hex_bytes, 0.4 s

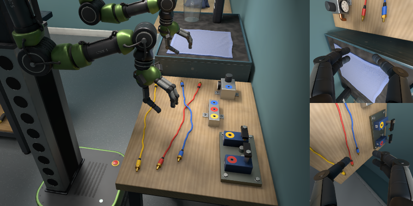R 30 540 697, 51 77 -38, 72 -63 -30, 52, tips 0 -36 145, 12 34 146, -12 34 146. L 125 542 1134, 58 81 3, -80 57 19, 52, tips 0 35 145, 12 -34 147, -12 -34 147. Base. Camera 688, -1 61 80, 100 1 0

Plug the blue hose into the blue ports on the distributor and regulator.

8287F97F47F58097D194F80080080080080080080080080080380D7F28277FC7FB957800800800800800800800800800800800800
